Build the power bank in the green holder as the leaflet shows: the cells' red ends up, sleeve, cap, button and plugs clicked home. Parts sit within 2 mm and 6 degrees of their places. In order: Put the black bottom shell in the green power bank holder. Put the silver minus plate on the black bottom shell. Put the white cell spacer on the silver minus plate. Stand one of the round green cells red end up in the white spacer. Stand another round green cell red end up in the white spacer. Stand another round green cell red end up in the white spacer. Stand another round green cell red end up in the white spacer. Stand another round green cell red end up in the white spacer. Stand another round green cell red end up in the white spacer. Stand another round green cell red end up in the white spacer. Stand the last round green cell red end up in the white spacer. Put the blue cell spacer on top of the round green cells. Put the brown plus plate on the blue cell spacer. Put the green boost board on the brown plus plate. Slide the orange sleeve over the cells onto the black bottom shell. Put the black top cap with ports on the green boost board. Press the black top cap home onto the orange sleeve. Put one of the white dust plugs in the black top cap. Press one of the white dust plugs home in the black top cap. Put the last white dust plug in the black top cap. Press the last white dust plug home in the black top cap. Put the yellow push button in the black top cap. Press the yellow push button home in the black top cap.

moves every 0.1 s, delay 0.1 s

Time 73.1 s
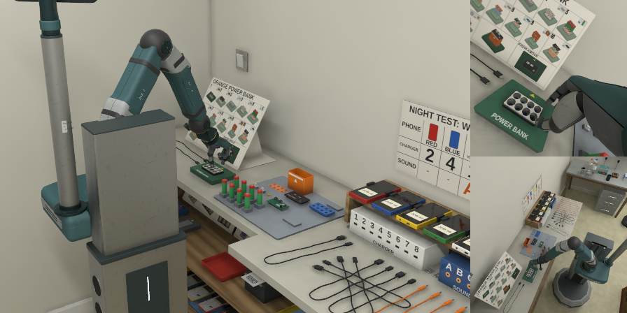C523 R484723780489598517582499558017t515524625i515569625m506543574e439598715

R526486455493500495500t500501500i500499500
R527486454493500495500
R526487455492501496500t500499500
R523492461493501497500
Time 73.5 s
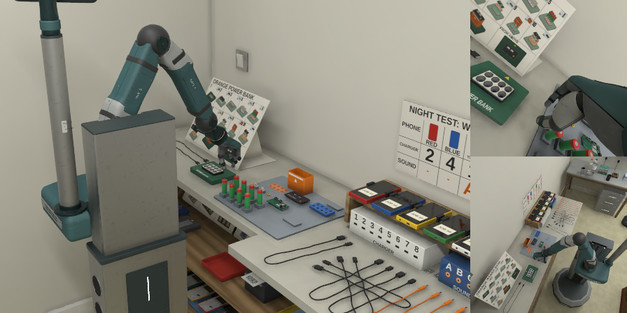C523 R495717761496600508582498558013t515527624i515567625m506543574e438592704

R517500470495500497500
R511505481497500498500
hold
hold
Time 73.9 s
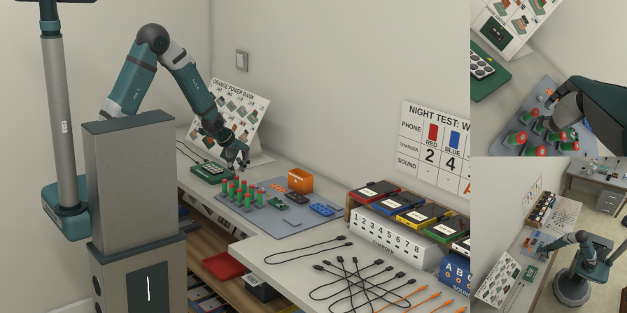C523 R502716749500600501582499557014t515527624i515567625m506543574e439591699

hold
R501500499
hold
hold
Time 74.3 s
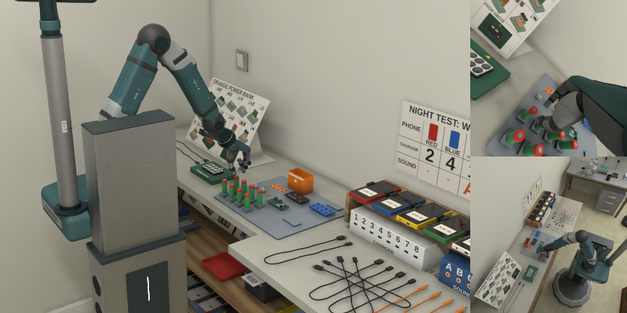C523 R503716747500600500582500557014t515527624i515567625m506543574e440591699

hold
R501500500
hold
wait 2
R495505505500499501500
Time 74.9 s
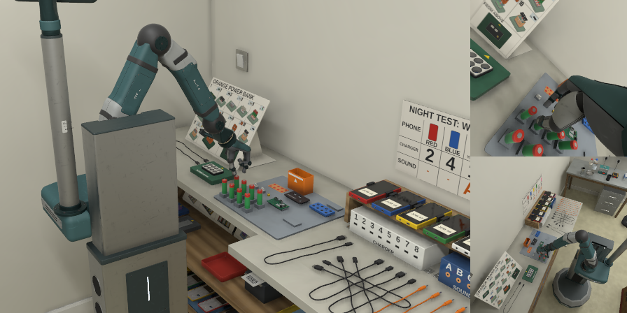C523 R503716747500600500582500557014t515527624i515567625m506543574e440591699

R491510509500497501500
R493513508
R497512503
R499508500
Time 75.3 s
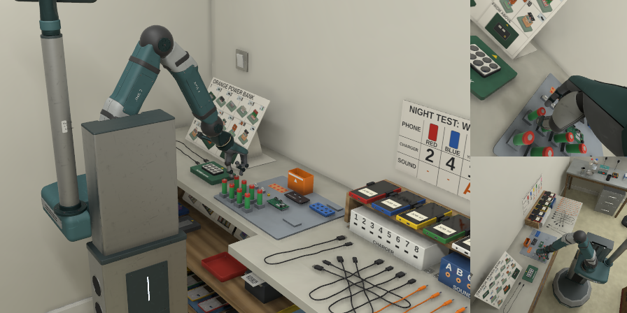C523 R501721750500600500581500559014t515527624i515567625m506543574e441593702

hold
hold
hold
Rt500505500i500495500
hold
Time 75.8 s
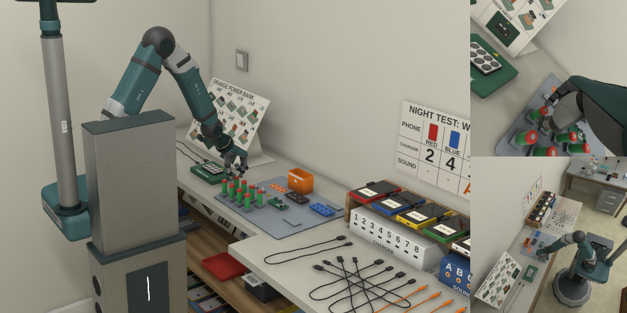C523 R500722750500600500581500559013t515527624i515567625m506543574e443594703

Ri500495500
Rt500504500i501494500
Ri500496500
Rt500502499i500497499
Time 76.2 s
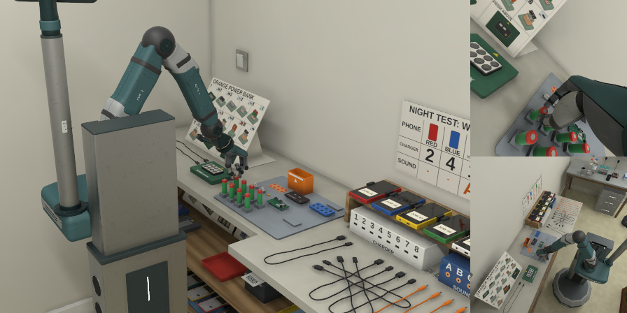C523 R500722750500600500581500559006t515531625i516562626m506543574e443594703

Rt500507498i501492497m500500498
R500500500t501512496i502488495m500500497
Rt501513496i502488496m500500497
Rt501514496m500500497
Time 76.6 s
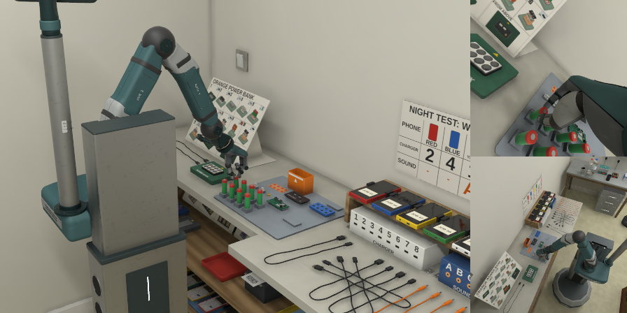C523 R500722750500600500581500559005t515532624i516560625m506544572e443594703

Rt501513496m500500497
Ri502488496m500500497
Rm500500497
R500498500
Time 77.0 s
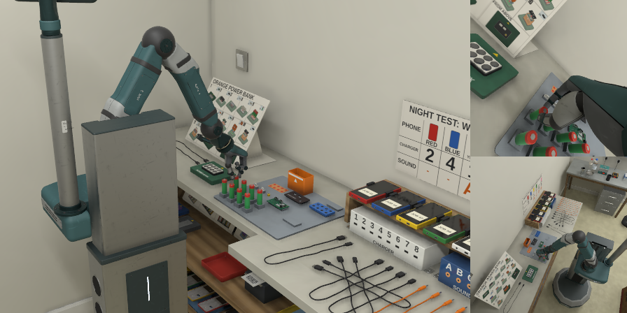C523 R501722750500600500581500559005t516533624i516560625m506544569e443594703

R500492500m500500497
R499486502
R495483510500497500500m500500497
R490483521500494500500
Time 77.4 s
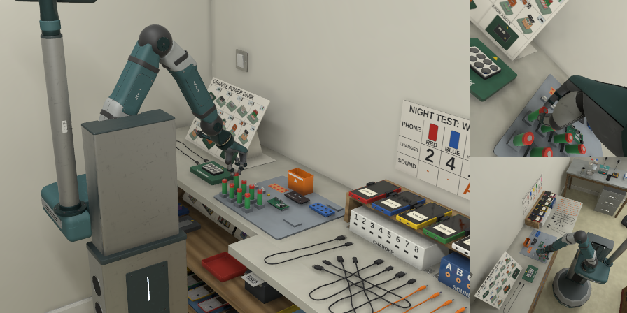C523 R500719750500600500581500559005t516533624i516560625m507544566e440592701

R484486533500492500500
R480489540500490500500m500501498
R478493544500489500500
R477495546500490500500
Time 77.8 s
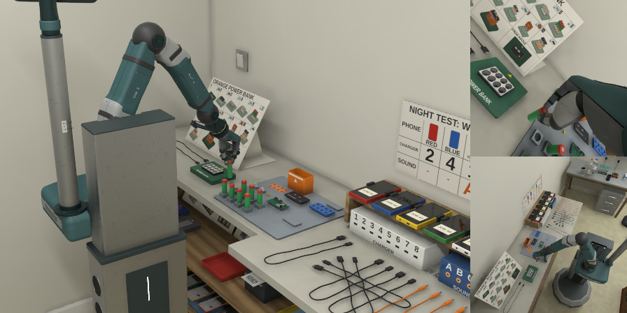C523 R494712765500600500572500570005t516533624i516560625m507544563e436591703

R476497547501490501500
R477498544501491500500
R482504533500493500500
R488510521500496500500
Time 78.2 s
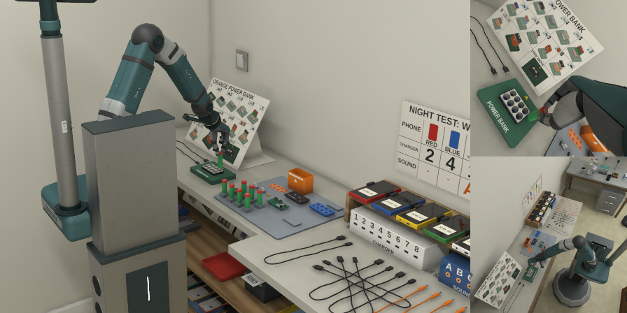C523 R485711783500600500561500579005t516533624i516560625m507545562e433593710

R494509510501498500500
hold
hold
hold
